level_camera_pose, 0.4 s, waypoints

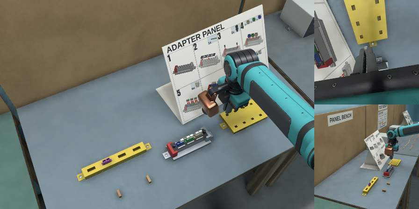R 242 883 600, 1 100 1, 45 0 -89, 5. Camera 965, 0 82 57, 100 0 0
R560721400501600501545500411005

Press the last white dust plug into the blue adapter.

R525714376500600500545500411000
